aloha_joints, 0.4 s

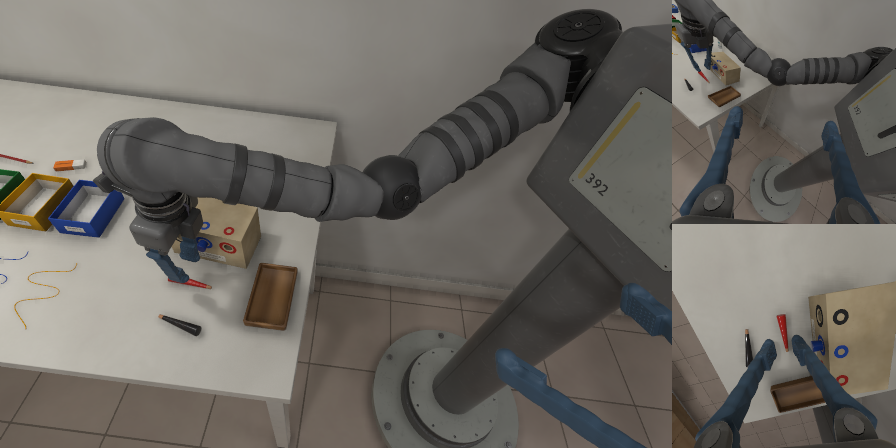R joints 62 -13 22 54 20 -137 72, 704 -228 72, 6 -7 -100, -53 -85 3, 26. L joints 32 46 -2 133 -94 100 -42, 346 126 313, -4 -90 -43, -98 -6 21, 124. Camera 616 170 608, -28 -58 -76, -94 34 8
[0.560, 0.803, -0.040, 2.318, -1.634, 1.753, -0.725, 1.00, 1.090, -0.234, 0.391, 0.937, 0.344, -2.383, 1.255, 0.21]

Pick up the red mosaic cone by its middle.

[0.560, 0.803, -0.039, 2.317, -1.633, 1.753, -0.726, 1.00, 1.105, -0.173, 0.339, 0.713, 0.311, -2.232, 1.252, 0.21]
